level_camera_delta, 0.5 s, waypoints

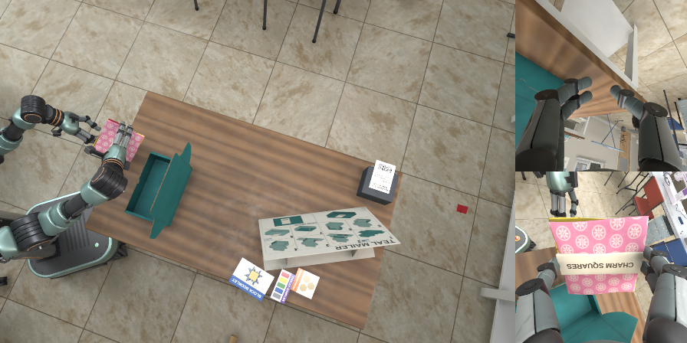R -456 1038 357, -25 67 70, 55 -50 67, 114, tips 0 -68 146, 12 64 147, -12 63 147. L -620 1226 462, 50 86 -2, -32 21 92, 25, tips 0 22 145, 12 -21 146, -12 -20 146. Base. Camera 1327, 0 97 24, 100 1 0

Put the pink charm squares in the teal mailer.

R500500501500500500485t500511502i500490502m500492501 L500500500500500500500t500500500i500500500m500500500 B485393547
